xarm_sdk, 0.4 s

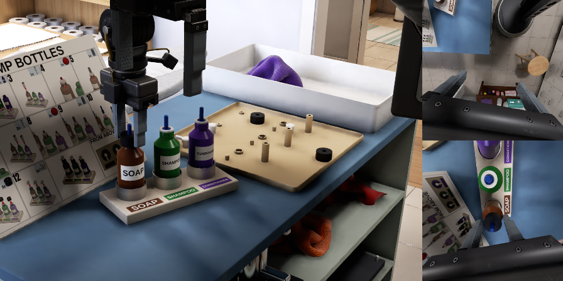R 602 9 147, 0 -1 -100, -91 41 -1, 46. L 389 359 404, 0 0 -100, -91 42 0, 110. Base. Camera 80 1046 650, 30 -86 -40, -94 -34 3
right.set_servo_cartesian([601.7, 9.1, 147.4, -179.7, -0.2, -114.5])
right.set_gripper_position(354)
left.set_servo_cartesian([388.6, 359.2, 404.5, -179.8, 0.2, -115.0])
left.set_gripper_position(850)
base.move(0.0, 0.0, 0.0)

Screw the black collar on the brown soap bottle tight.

right.set_servo_cartesian([602.3, 8.5, 148.4, -179.9, -0.1, -58.0])
left.set_servo_cartesian([388.9, 359.2, 404.5, -179.8, 0.1, -115.0])
